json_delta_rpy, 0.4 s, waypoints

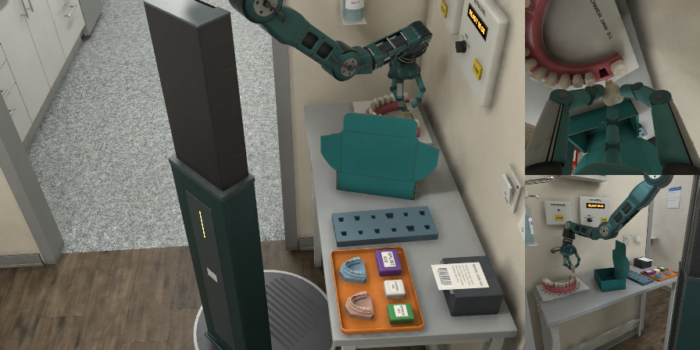R 568 -116 128, -5 -24 -97, -18 -95 24, 27, tips 0 -22 152, 18 11 152, -19 11 152. Base. Camera -745 -1003 1135, 48 60 -63, 74 -67 -7

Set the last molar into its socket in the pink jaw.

{"arm": {"position": {"x": 0.1, "y": 5.2, "z": -0.4}, "rotation": {"roll": 4.2, "pitch": 0.9, "yaw": -6.7}, "grip": 0.08, "thumb": {"thumb_x": 0.0, "thumb_y": 14.9, "thumb_z": -6.9}, "index": {"index_x": -18.4, "index_y": -10.4, "index_z": -9.9}, "middle": {"middle_x": 19.0, "middle_y": -13.0, "middle_z": -11.0}}, "base": {"forward": 0.1, "left": 0.0, "turn_left": 0.0}}
